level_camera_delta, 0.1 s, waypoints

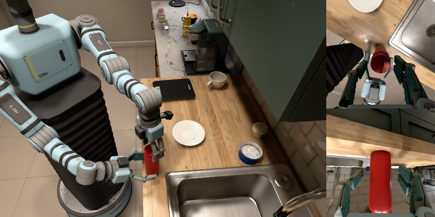R -55 762 453, 82 44 37, -41 0 91, 88. L -39 656 460, 0 100 0, 59 0 -81, 68. Camera 1730, 0 71 71, 100 0 0

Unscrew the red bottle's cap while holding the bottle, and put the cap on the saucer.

R520510508500501501500 L499500500500565500500
